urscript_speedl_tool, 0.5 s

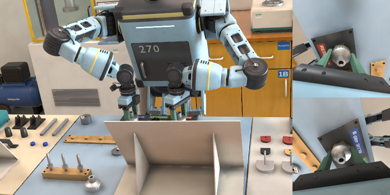R -164 826 1650, 0 100 0, 44 0 90, 55. L 38 824 1595, 0 100 0, -66 0 -75, 56. Base. Camera 862, -5 41 91, 99 12 0

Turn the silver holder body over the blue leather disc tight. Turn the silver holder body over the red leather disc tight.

speedl(in_tool([0.002, -0.001, 0.002, 0.00, 0.00, 0.45]), a=5) # right
rq_move(150) # right
speedl(in_tool([-0.002, -0.001, 0.001, 0.00, 0.00, 0.44]), a=5) # left
rq_move(150) # left
set_base([0.000, 0.000, 0.000])
